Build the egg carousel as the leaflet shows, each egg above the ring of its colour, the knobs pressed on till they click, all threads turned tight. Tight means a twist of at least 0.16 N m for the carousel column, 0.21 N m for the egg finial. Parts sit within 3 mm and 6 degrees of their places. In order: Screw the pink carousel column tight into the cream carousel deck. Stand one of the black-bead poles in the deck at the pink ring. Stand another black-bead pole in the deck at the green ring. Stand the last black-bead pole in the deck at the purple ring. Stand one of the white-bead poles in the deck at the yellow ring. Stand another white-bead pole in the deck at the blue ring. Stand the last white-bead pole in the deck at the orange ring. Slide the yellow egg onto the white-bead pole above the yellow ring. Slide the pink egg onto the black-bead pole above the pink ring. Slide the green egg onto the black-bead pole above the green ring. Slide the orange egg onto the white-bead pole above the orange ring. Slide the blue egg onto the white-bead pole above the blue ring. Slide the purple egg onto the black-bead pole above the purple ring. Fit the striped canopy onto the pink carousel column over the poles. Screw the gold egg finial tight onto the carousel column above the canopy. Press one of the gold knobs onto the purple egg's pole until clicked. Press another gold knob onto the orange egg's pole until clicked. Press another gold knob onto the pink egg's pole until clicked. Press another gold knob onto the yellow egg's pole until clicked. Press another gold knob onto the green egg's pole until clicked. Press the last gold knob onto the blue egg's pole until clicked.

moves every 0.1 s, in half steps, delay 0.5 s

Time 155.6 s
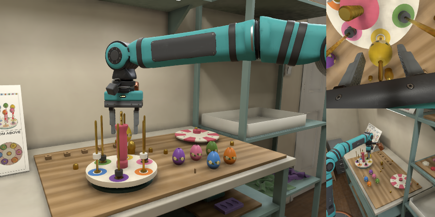C509 R470547434500600499400500499058

R643538532479550507500
R646540517480550508500
R647540506482548509500
R644538503484546510500
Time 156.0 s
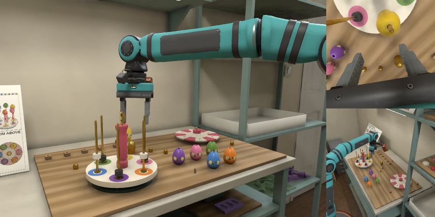C509 R479543445499600492401500516064

R635534498487542509500
R610528499487534507500
R581520498491526504500
R550512498
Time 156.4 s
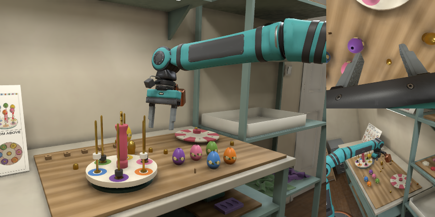C509 R500549452490598481410500543064

hold
hold
hold
hold
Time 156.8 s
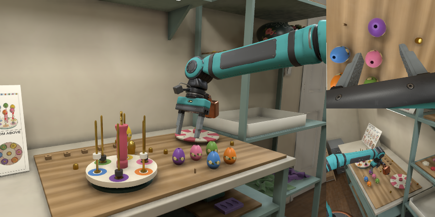C509 R522556453479595476423500563064

R503512499502500501494
R504528502
R504554500
R504572500
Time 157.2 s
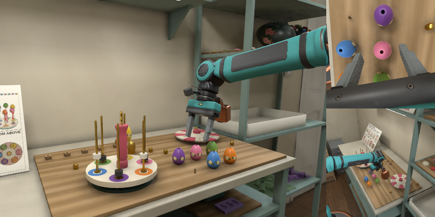C509 R528557453477594475427500568064

R503574499
R503560499
R503536499500500500500
hold
hold
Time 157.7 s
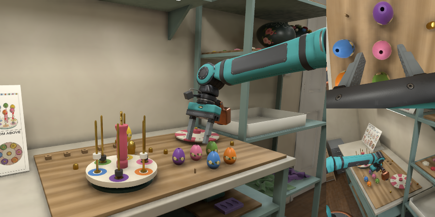C509 R528563453477594475427500568058

R501498498500500500480
R501498498
hold
hold
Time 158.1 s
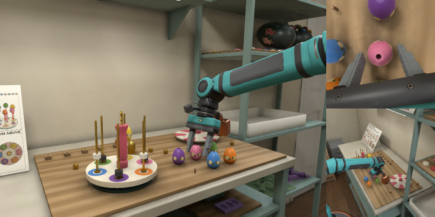C509 R529572453477594475427500568058

hold
R501498498500500500495
hold
hold
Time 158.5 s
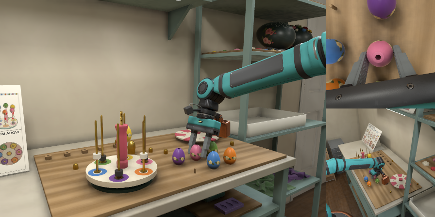C509 R529573453477594475427500568042

R503476499
R499452497
R490412493
R476382481
R452366467
R430364452
R406378437499502502500
R391392427
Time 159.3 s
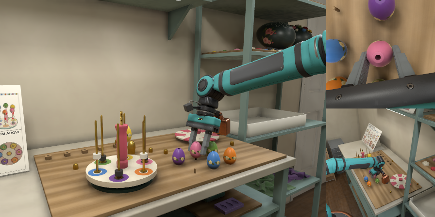C509 R528569453477594475427500568041

R381406420
R376414418
R378424418
R387434423499502502500
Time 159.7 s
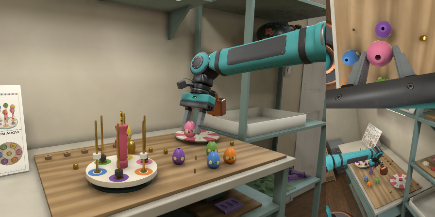C509 R521548448477594475427500568041

R410458439
R437480455
R465496476
R484500487
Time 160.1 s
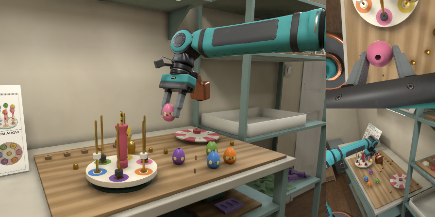C509 R502533436477594476428500569041

hold
hold
hold
hold
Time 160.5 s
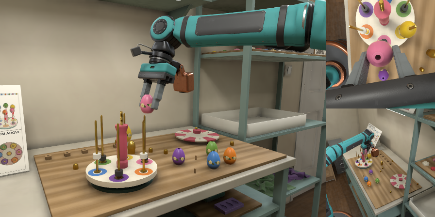C509 R487527426476594476428500570041

R504504497
R504512497
R504518497
R504524497
R503538499
R501556498
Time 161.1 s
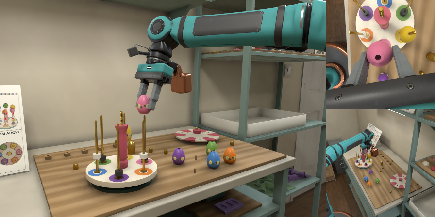C509 R486527425476594475428500570041

R501582498
R503602499
R504610497
R503606499
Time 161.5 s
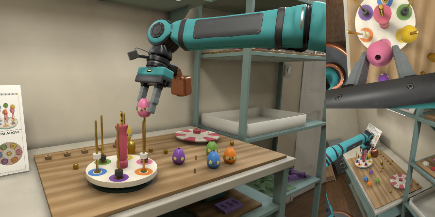C509 R486531425476594475428500570041

R503584499
R503560499
R503532499
hold
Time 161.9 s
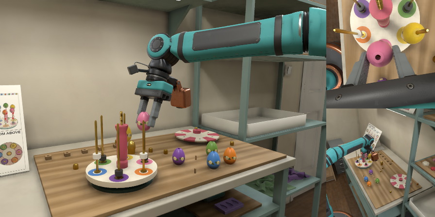C509 R486542425476594475428500570041

R503502499
hold
hold
R503496499500500500516
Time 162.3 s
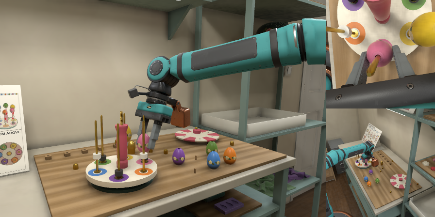C509 R486557425476594475428500570041

R503492499
R507478504
R513462509500496500500
R532456521500484500500
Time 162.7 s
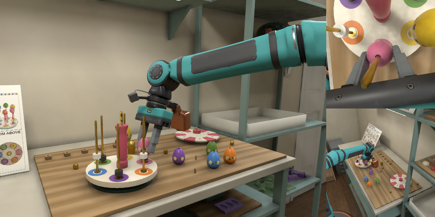C509 R486559425476594476428500570041

R554460531500466500500
R581478548500442500500
R602492560500422500507
R616504567500408500500
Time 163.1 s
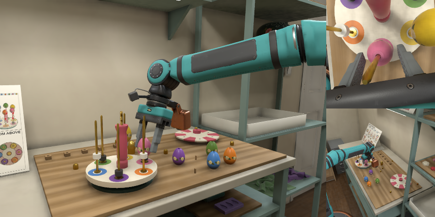C509 R486557426476594475428500569057

R622508570500402500500
R623510571500400500500
R624510574500400500500
R623510575501400498500
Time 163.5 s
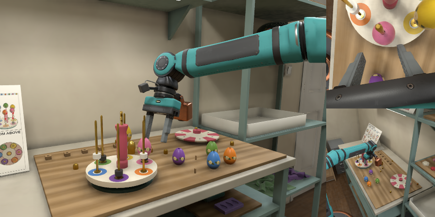C509 R495552431482594471415500553057

R625510576501400498500
R621510576501402498500
R613508573501408498500
R595506561501424498500
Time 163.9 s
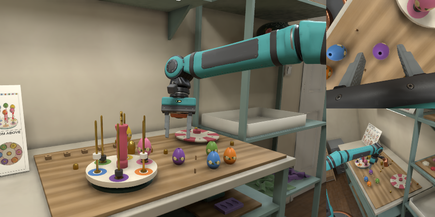C509 R514554443498594466400499502061

R571504545501442498500
R544502524501466498500
R523500512
hold
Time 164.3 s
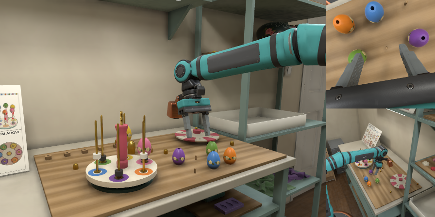C509 R533556455516594470414499450064

hold
hold
hold
R501512498500500500493
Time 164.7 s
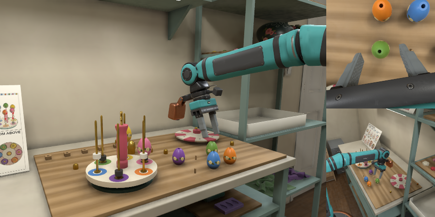C509 R544557463525594476433499426064

R501530498
R500556500
R502574501
R503574499
R503560499
R501536498
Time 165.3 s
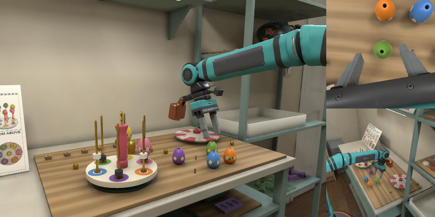C509 R544558463526594477434500425063

hold
hold
R503498499502500501480
hold
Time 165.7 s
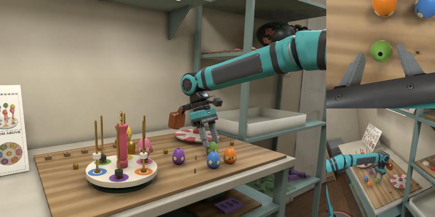C509 R544568463526594477434500425057

hold
hold
hold
R503498499500500500495
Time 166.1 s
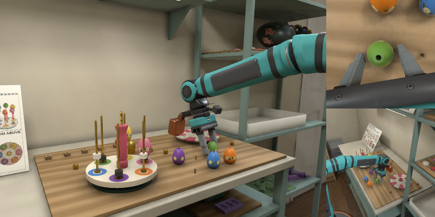C509 R544573463526594477434500425057

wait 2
R503478499
R501454498
R497412496
R490382493
R475358487
R457350478500502500500
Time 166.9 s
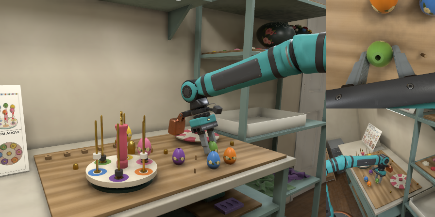C509 R544573463526594477434500425041

R435356469500506500500
R413368459498508499500
R391390450497508501500
R375412442497510501500
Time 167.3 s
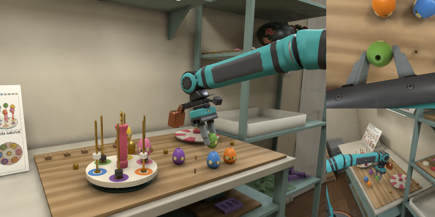C509 R543562463526594478434500425041

R362434435497510501500
R355452432500512500500
R351470432500512500500
R349482431499512502500
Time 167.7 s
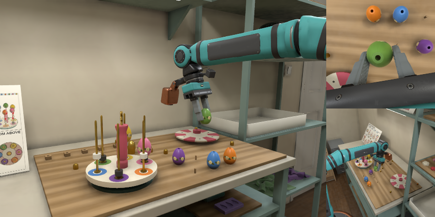C509 R534539459525594478432501426041

R347490430497512501500
R345494429497512501500
R345496429497512501500
R347496430499512502500
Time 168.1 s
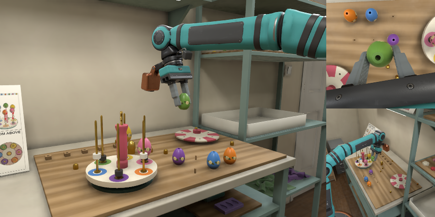C509 R513527450524594476429500430041

R351498432499510502500
R360502436500510500500
R387512448500508500500
R422520463
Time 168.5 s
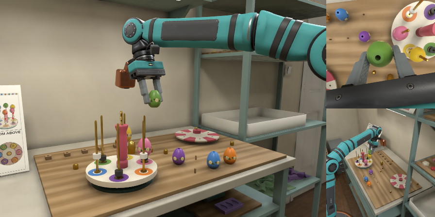C509 R489525439523594474424500435041

R462516478499504502500
hold
hold
R501498498
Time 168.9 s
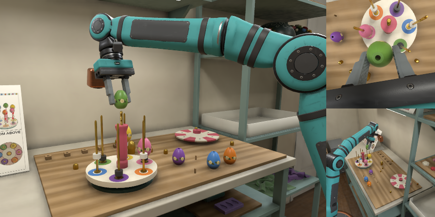C509 R465524429521594473421500439041

R501498498
hold
R504500497
R504506497
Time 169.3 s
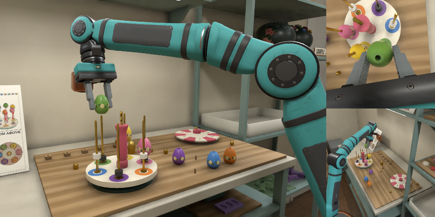C509 R455527424520594472419500441041

R503514499
R503518499
R503530499
R503546499
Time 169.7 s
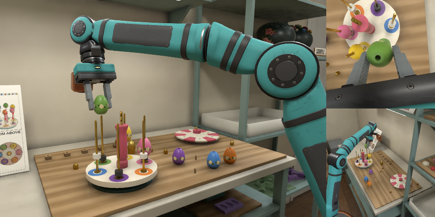C509 R454527424520594472419500442041

R503570499
R501592498
R501606498
R501610498
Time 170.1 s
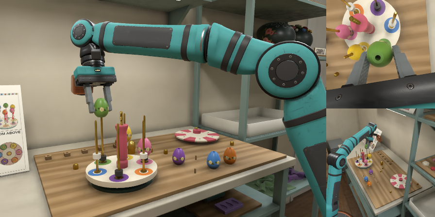C509 R454530424520594472419500441041

R503596499
R503574499
R504546497
hold
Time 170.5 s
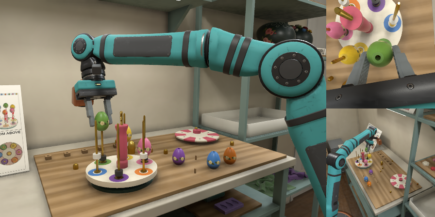C509 R454542424520594472419500442041

hold
R503498499
hold
hold
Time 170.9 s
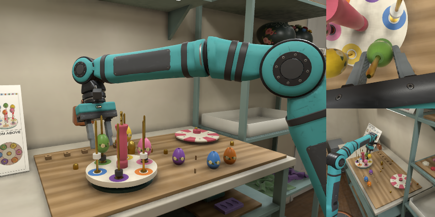C509 R454558424520594472419500442041

R503496499500500500517
R500492500
R498476504
R494456513
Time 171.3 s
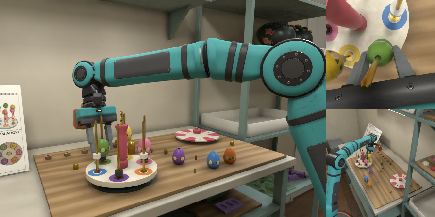C509 R454559424520594472419500442041

R495424529500498500500
R503400548502496501500
R528400574504490502500
R557418596506486505506
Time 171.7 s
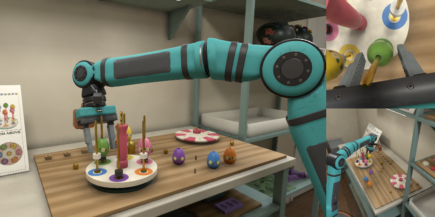C509 R454559424520594472419500442058

R588454609508480506500
R609486608509476509500
R628508593512474508500
R640522577511474510500
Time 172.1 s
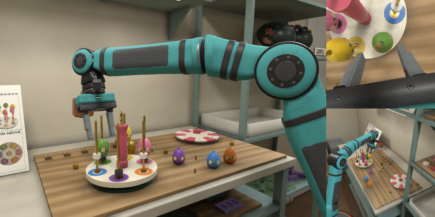C509 R453548429520594473420500441058

R653524552511472510500
R658526532511472510500
R661526509511472510500
R660526493510474512500
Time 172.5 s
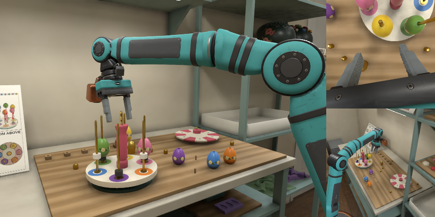C509 R467541446519596478427499432064

R661526482510474512500
R660526475508474511500
R657526472508474511500
R658526470506476510500
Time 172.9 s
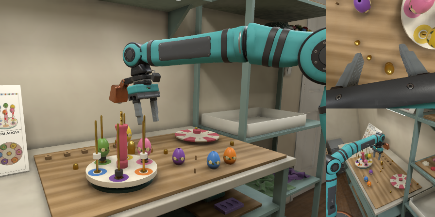C509 R490545455516598486438499422064

R657524467506476510500
R657524467505476512500
R652524469505476512500
R642522471505478512500
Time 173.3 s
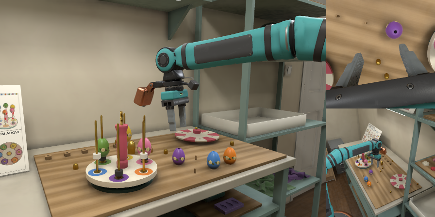C509 R516550453511599493450499413064

R617518476504482509500
R588512481504486506500
R553508488
hold
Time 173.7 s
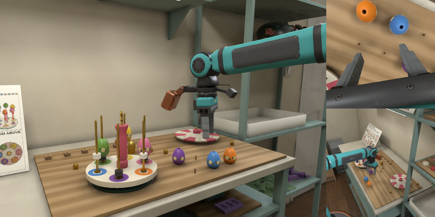C509 R541554448505600497462499407064

hold
hold
hold
hold
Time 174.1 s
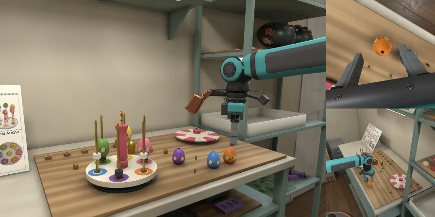C509 R559557445500600500472500404064

R492500498
R482508500500500500494
R470526503
R467546504
R474562503
R487568500
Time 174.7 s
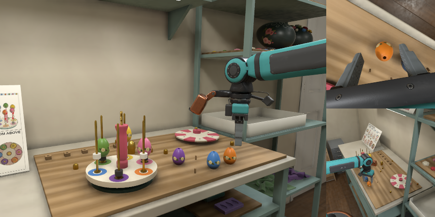C509 R561558444500600500473500404064

R496560498
R499546497
R501526498
R501512498
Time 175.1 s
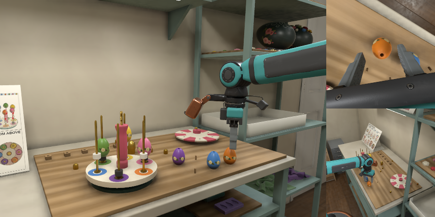C509 R557562445500600500473500404058

hold
R501500498500500500480
hold
hold
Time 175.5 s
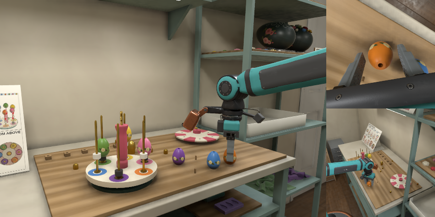C509 R556572445500600500473500404058

hold
hold
R501498498500500500495
hold
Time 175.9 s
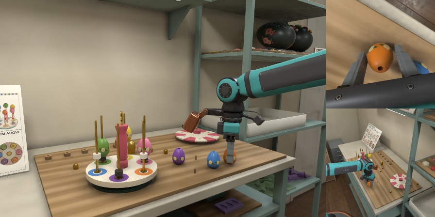C509 R556573445500600500473500404042

hold
R501478498
R499454497502498501500
R485420490502494501500
R464396478502488501500
R434388462500478500500
R407394449500468500500
R387410436500460500500
R374424430500456500500
